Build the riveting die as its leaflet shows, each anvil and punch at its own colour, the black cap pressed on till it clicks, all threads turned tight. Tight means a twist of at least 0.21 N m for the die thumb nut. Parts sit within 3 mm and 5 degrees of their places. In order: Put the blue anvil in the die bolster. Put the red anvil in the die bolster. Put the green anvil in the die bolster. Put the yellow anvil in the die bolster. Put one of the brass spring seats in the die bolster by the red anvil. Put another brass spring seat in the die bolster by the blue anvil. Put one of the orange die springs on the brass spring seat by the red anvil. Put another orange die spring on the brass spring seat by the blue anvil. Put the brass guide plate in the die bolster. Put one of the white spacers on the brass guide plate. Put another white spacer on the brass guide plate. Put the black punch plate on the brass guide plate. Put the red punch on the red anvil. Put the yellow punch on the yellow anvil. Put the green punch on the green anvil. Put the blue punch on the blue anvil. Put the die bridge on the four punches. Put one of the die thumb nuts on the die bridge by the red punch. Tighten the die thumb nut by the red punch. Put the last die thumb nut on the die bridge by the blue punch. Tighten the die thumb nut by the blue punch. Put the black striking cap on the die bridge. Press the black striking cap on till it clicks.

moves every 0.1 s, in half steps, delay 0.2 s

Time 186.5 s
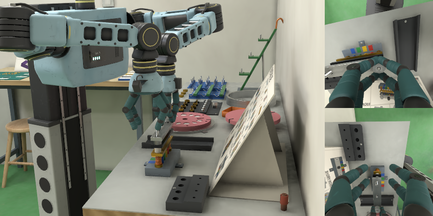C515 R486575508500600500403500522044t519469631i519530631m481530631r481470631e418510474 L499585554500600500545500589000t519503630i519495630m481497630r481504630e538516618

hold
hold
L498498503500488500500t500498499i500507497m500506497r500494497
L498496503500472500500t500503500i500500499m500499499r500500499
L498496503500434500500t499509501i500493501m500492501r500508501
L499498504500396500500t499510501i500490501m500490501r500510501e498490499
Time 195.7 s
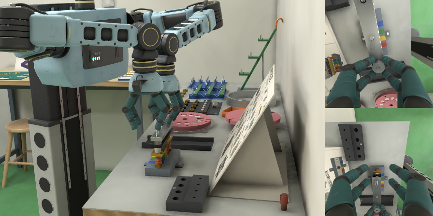C515 R486574508500600500403500522044t519469631i519530631m481530631r481470631e418510474 L499584554500600500403500523014t519515631i519485631m481485631r481515631e537513618

L498500503498348499500
L498498503498350499500e498490499
L498498503500350500500
L499498502500350500500
L499500502500350500500
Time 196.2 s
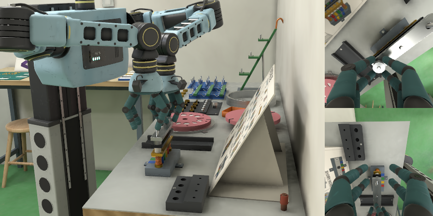C515 R486574508500600500403500522044t519469631i519530631m481530631r481470631e418510474 L499584554500600500432500427013t519515631i519485631m481486631r481515631e537512618

L499500502500350500500
L499500502500348500500e498490499
L499498502500348500500
L501498503500350500500
L499498502500350500500
